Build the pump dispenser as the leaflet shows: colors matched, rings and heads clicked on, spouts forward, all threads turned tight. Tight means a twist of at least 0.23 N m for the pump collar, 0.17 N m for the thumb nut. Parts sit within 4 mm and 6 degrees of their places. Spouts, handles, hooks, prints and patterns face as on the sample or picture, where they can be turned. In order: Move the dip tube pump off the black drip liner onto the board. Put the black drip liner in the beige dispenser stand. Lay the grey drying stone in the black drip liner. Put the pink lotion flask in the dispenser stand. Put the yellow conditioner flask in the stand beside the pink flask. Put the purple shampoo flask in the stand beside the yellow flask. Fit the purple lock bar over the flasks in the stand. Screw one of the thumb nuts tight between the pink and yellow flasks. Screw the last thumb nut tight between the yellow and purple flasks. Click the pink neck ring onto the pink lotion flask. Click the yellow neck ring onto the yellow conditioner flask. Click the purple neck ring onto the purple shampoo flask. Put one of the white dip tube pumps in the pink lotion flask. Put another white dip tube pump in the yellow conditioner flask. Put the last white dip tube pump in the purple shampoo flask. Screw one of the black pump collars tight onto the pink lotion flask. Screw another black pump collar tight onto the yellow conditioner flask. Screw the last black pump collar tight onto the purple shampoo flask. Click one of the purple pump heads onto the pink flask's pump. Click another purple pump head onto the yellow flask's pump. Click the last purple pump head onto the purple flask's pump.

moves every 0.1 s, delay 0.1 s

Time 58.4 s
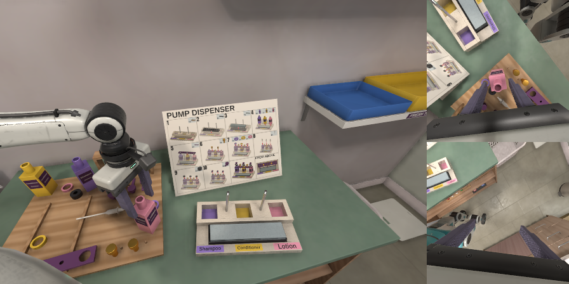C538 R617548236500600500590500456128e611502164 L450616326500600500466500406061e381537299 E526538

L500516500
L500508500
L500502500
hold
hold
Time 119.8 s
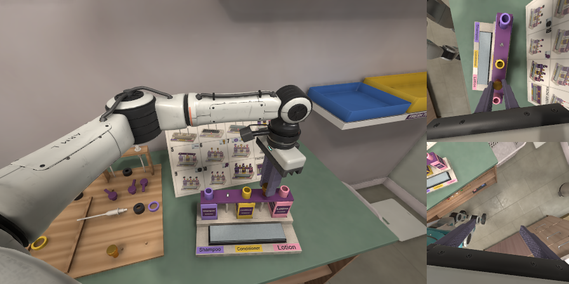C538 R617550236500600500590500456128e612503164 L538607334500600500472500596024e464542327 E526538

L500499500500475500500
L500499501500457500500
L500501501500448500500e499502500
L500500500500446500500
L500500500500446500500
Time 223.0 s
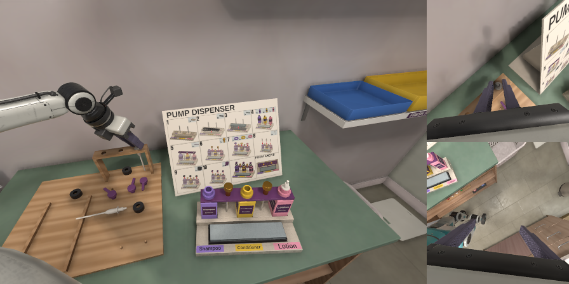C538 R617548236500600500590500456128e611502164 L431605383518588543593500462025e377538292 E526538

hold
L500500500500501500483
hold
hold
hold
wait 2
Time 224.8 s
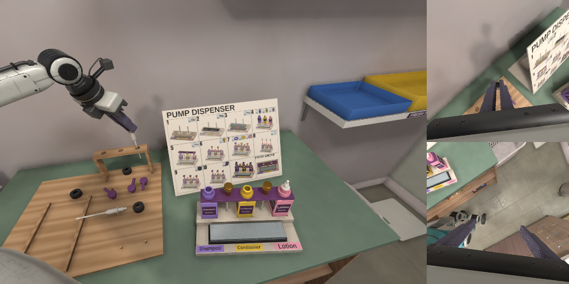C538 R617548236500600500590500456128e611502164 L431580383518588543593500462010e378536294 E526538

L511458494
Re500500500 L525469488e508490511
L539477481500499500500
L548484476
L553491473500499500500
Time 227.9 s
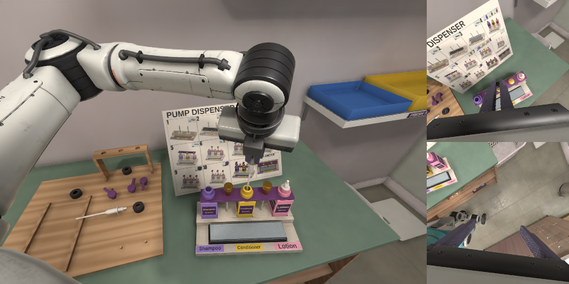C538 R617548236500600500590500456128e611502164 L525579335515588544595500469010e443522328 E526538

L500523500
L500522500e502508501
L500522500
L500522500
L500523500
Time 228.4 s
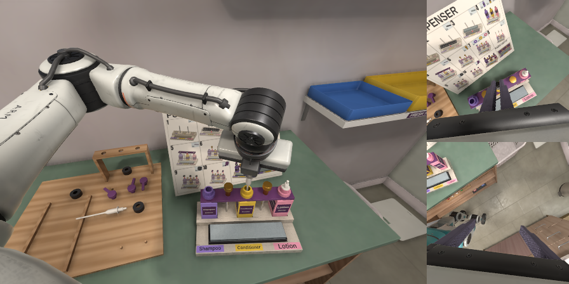C538 R617548236500600500590500456128e611502164 L525593335514589544595500469010e444528329 E526538

L500521500
L500519499
L500514500
L500510500
L500506500
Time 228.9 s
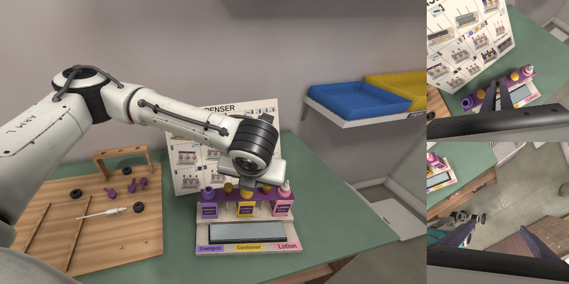C538 R617548236500600500590500456128e611502164 L525602335514588544595500469010e444533330 E526538

hold
hold
L500500500500500500515
hold
hold
hold
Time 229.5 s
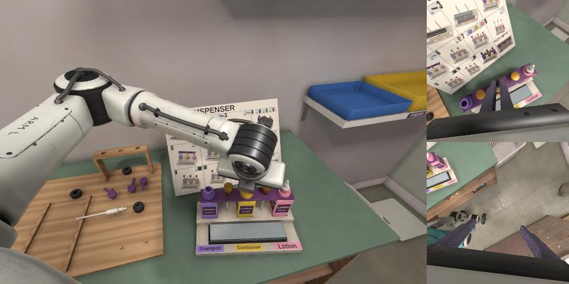C538 R617548236500600500590500456128e611502164 L525602335514588544595500469025e444533330 E526538

hold
hold
L499495498
L498487493
L494482489500501501500e498487499
L487484486499502503500e494486499
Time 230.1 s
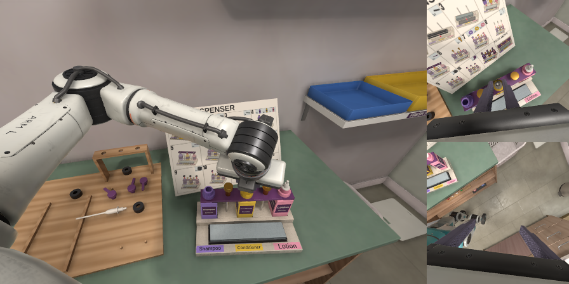C538 R617548236500600500590500456128e611502164 L524599333515588544595500469025e444531330 E526538

L474491485497505506500e482490499
L457499486495508509500
L444505491493511512500
L437509498491515515500
L435512504490517516500
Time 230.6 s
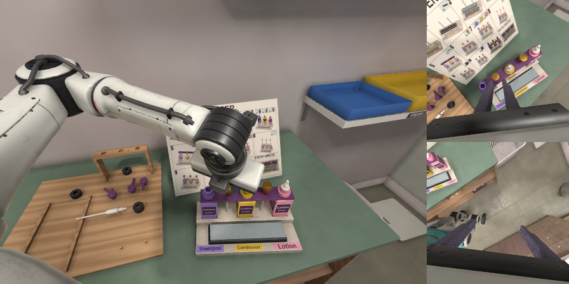C538 R617548236500600500590500456128e611502164 L503597327507593535588511455025e425529327 E526538

L435513506489517516500e447502482
L434513506488518516500
L434513504488518515500
L434514504488517513500
L435515505487517513500
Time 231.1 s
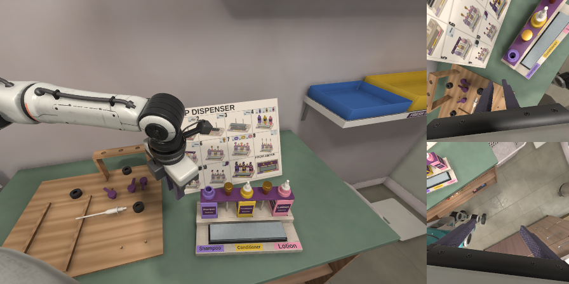C538 R617548236500600500590500456128e611502164 L464604330487598514561519423025e398532315 E526538

L437518508486517512500
L440521513486517511500
L445526517487516510500
L454533518488514508500e497505496
L467536515491511506500e502504504
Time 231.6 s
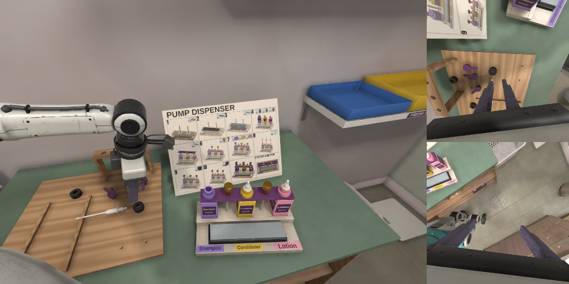C538 R617548236500600500590500456128e611502164 L436615336472596496535506407025e388537306 E526538

L482532509494508504500e507504507
L492522504497505502500
L498510501
hold
hold
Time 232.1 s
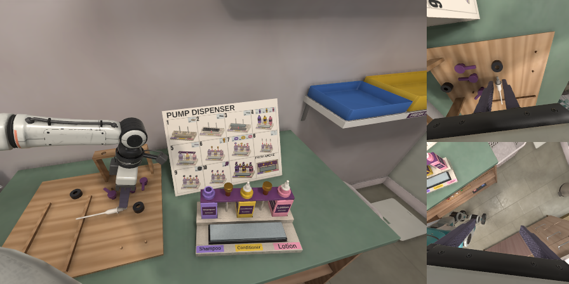C538 R617548236500600500590500456128e611502164 L428628339467594491525500403025e390539308 E526538

hold
hold
L498506500
L495512499
L492517499
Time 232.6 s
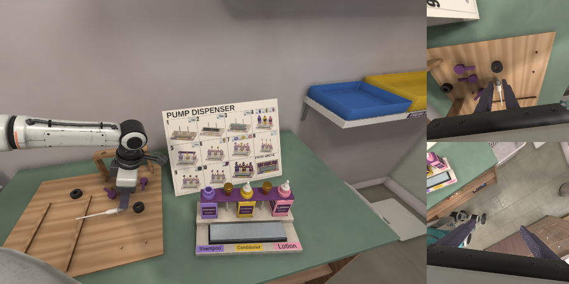C538 R617548236500600500590500456128e611502164 L427630338467594491525500403025e389539308 E526538

L492519499
L493518498
L495514498500500500500
L497507499
hold
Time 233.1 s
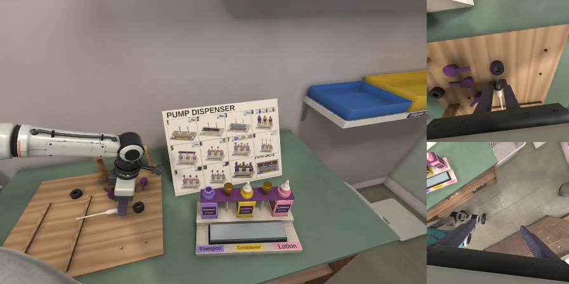C538 R617548236500600500590500456128e611502164 L424638338467594491526500403025e389541308 E526538

L500500500
hold
L500500500500500500483
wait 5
L500500500500500500497
hold
hold
L501490500499500499500
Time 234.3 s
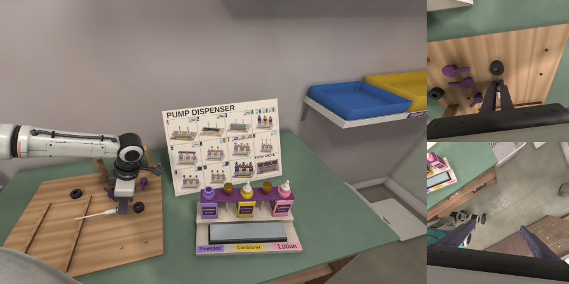C538 R617548236500600500590500456128e611502164 L424638338467594491526500403010e389541308 E526538

L501479500498501497500
L504466500496503492500
L507455498494505486500
L514448497492508480500
L521447497491510476500
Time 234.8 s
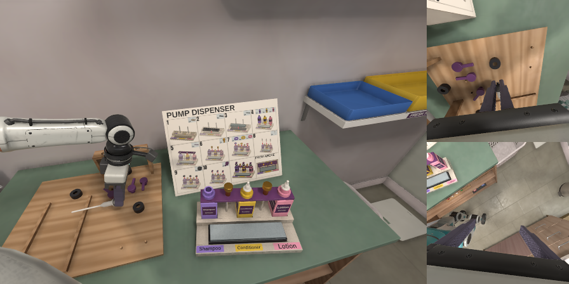C538 R617548236500600500590500456128e611502164 L426621337482597486519490402010e381538299 E526538

L530449497491510473500
L538452497491510472500
L544457497493511471500
L547461496494510470500
L549465496495509470500
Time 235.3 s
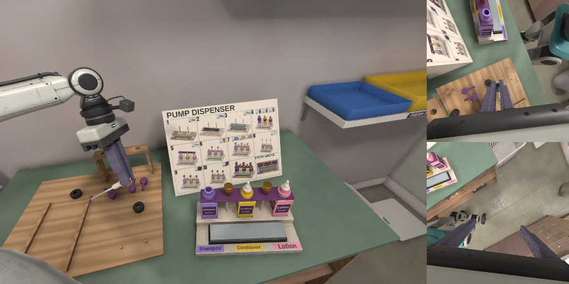C538 R617548236500600500590500456128e611502164 L445595336527592471489473404010e380536297 E526538

L551467497496509470500
L553467497498508469500
Re500500501 L555467497499507469500e507497509
L556468497499506470500
L556469497500505471500
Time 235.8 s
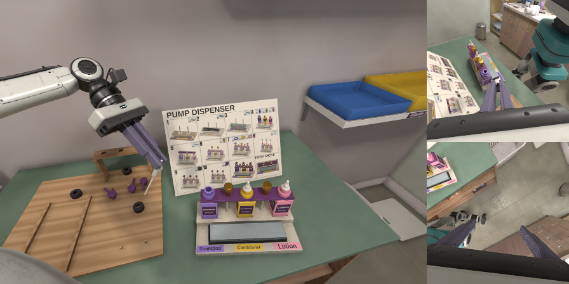C538 R617548236500600500590500456128e611502164 L474577334567563459461483410010e384535302 E526538

L551475497500503476500
L543481498500502481500
L531492498500501487500
L519501499500500492500
L508503500
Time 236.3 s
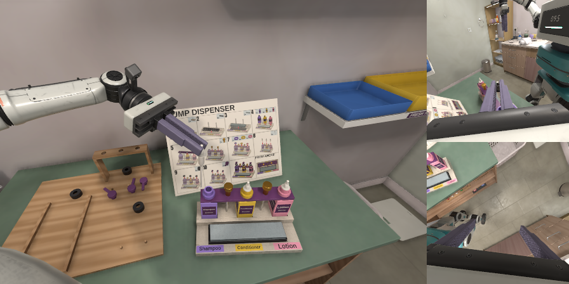C538 R617548236500600500590500456128e611502164 L497567332582536455453499412010e390538308 E526538

hold
hold
hold
hold
L500505500
L500511500
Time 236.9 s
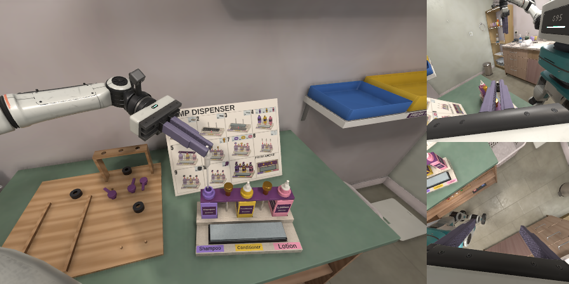C538 R617548236500600500590500456128e611502164 L498568333583534456453500412010e390538309 E526538

L500517500500500499500
L500520500
L500521500500500500500
L500522500
L500523500
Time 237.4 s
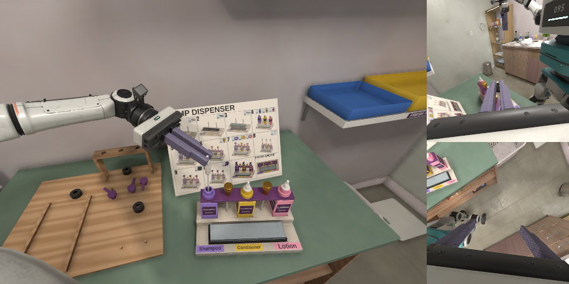C538 R617548236500600500590500456128e611502164 L498578333583534456453500412010e391541309 E526538

L500523500
L500523500e502513500
L500522500e502514500
L500523500e503513501
L500522500e503514500
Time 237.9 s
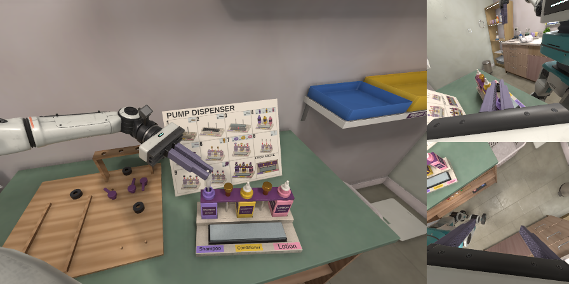C538 R617548236500600500590500456128e611502164 L498591333583534456453500412010e393547310 E526538

L500520500e503513500
L500519501e503511500
L500515500e503511500
L500511500
hold
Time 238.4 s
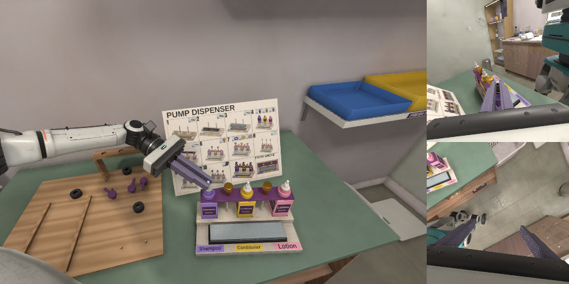C538 R617548236500600500590500456128e611502164 L498600333583533455453500412010e394553310 E526538

L500503500
hold
hold
L500500500500500500500
hold
hold
hold
L500500500500500500538
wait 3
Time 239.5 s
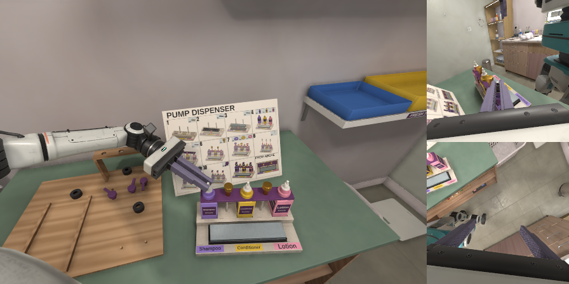C538 R617548236500600500590500456128e611502164 L498600333583533455453500412017e394554310 E526538

hold
hold
L498498501500500501500
L494493503
L485490506499498504500
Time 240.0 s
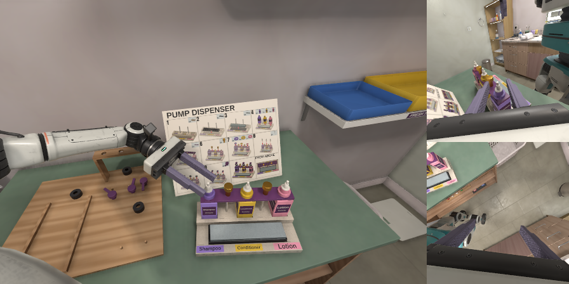C538 R617548236500600500590500456128e611502164 L497600333583534455453500412048e393553310 E526538

L472492508495496509500
L458497508492494514500
L446503509489491519500
L440507509486488524500
L439509509485486526500
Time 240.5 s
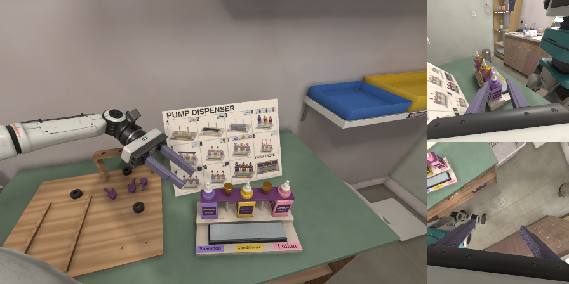C538 R617548236500600500590500456128e611502164 L476598337578548459466477409048e384545302 E526538

L442509509486484526500
L444510510488482526500
L445510509489481526500
L446509508489479525500
L448509509491478524500
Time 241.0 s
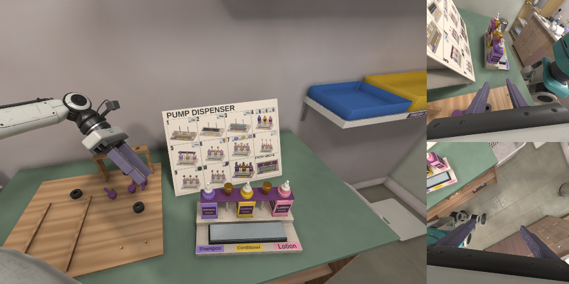C538 R617548236500600500590500456128e611502164 L445603342560573468515450415048e378540294 E526538

L448509509492477523500
L448510509493476522500
L447511509495474522500
L446511509497474522500
L445511509498473520500
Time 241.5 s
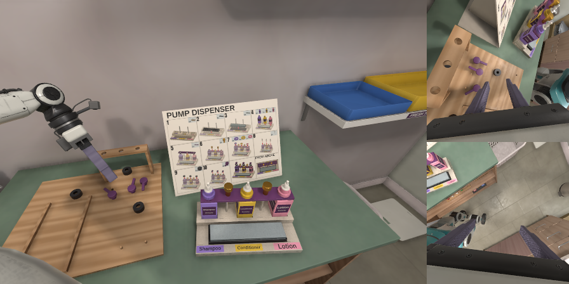C538 R617548236500600500590500456128e611502164 L413609348534592482574462445048e374536287 E526538

L444513509499472519500
L441516510501472519500e495499490
L442521510503473518500e495499491
L449527509504475515500e497500496
L459531507504479512500
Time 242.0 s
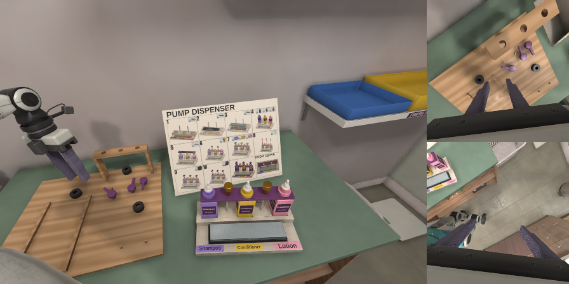C538 R617548236500600500590500456128e611502164 L383619353508600496599491491048e372535283 E526538

L476531504504485508500
L490524502503491505500
L498512500
hold
hold
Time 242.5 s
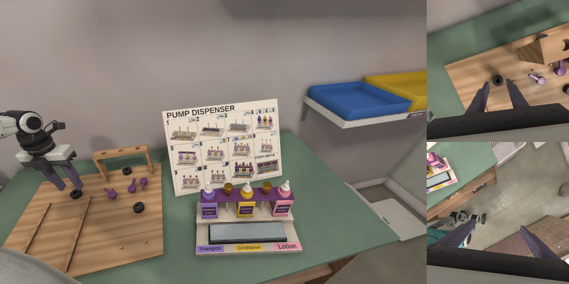C538 R617548236500600500590500456128e611502164 L376629354500600500600500506048e372536284 E526538

hold
L500505500
L500512500
L500517500
L500519500
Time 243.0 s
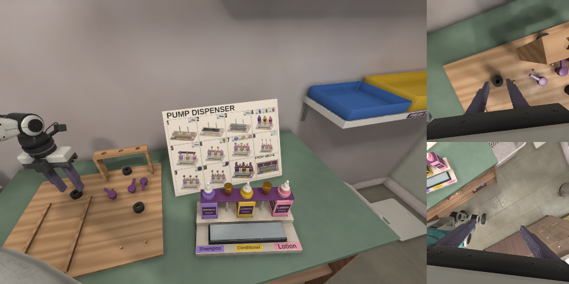C538 R617548236500600500590500456128e611502164 L376634354500600500600500506048e373537285 E526538

L500517500
L500512500
L500506500
hold
hold
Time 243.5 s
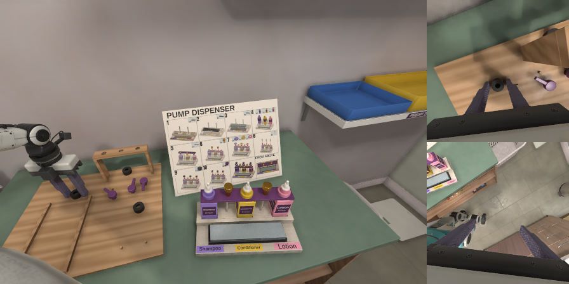C538 R617548236500600500590500456128e611502164 L376639354500600500600500506048e374538287 E526538

hold
L500500500500500500470
hold
hold
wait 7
L500489500500499500500
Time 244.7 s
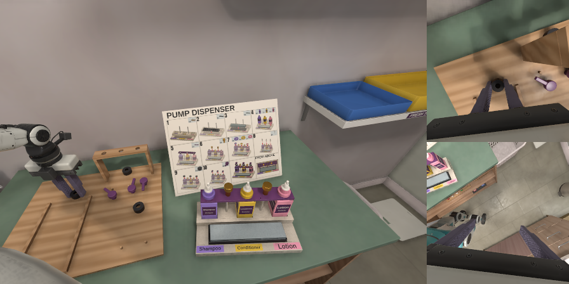C538 R617548236500600500590500456128e611502164 L376639354500600500600500506033e374538287 E526538

L500476500
L502461502500498500500
L504451505500497500500
L511446509499496500500
L519446513499495500500
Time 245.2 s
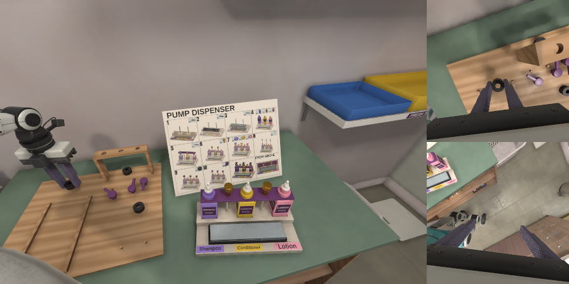C538 R617548236500600500590500456128e611502164 L377621356500600501600500510033e372535283 E526538

L531452516499495500500
L541460517500495500500
L551469516500495500500
L557477513500494500500
L560484509499494500500
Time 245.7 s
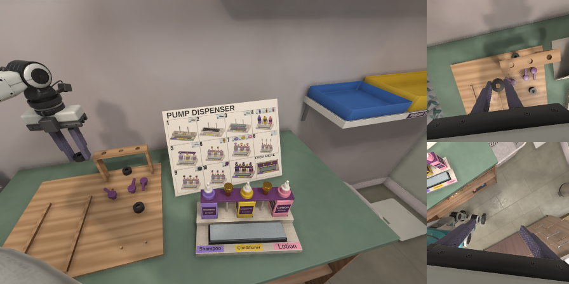C538 R617548236500600500590500456128e611502164 L398598364500600500598500519033e377538293 E526538

L562489506500494500500
L562492502500494499500e519502526
L562493500500494499500e520500525
L562494498500493499500
L562496497500493500500
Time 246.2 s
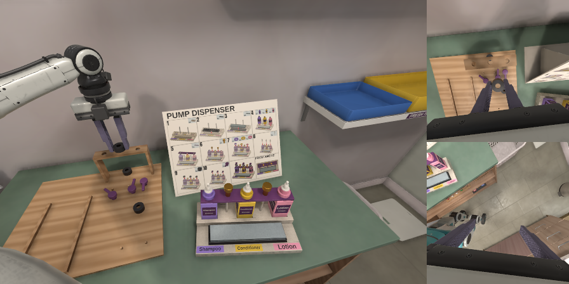C537 R617548236500600500590500456128e611503164 L432593365500600500595500531033e389540308 E526538

L562497495500493499500
L562497493500493499500
L562497491500493499500
L562498490500493500500e538498523
L562498489500493500500
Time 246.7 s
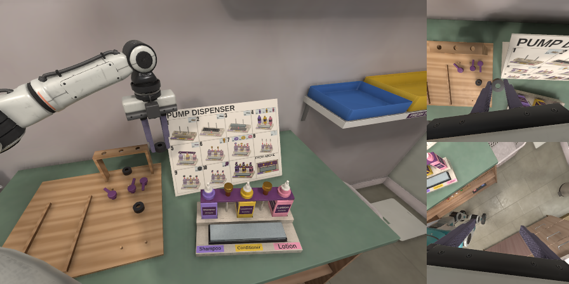C538 R617548236500600500590500456128e611502164 L465591361500600500590500543033e408541321 E526538

L561498488500494499500
L560499487500494499500
L560500486500494499500
L561500484500494499500
L561500483500494499500
